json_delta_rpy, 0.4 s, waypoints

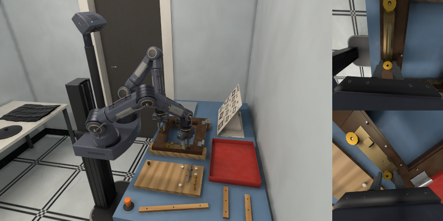R 519 -8 93, 0 0 -100, 57 82 0, 31. L 314 167 93, 0 0 -100, 100 -6 0, 24. Base. Camera 705 -1111 907, -24 86 -45, 97 24 -5

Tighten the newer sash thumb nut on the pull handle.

{"right": {"position": {"x": 0.1, "y": -0.1, "z": 0.0}, "rotation": {"roll": 0.0, "pitch": 0.0, "yaw": 38.8}, "grip": 0.16}, "left": {"position": {"x": 0.8, "y": 0.4, "z": -0.5}, "rotation": {"roll": 0.2, "pitch": 0.4, "yaw": -52.7}, "grip": 0.16}, "base": {"forward": 0.0, "left": -0.1, "turn_left": 0.0}}
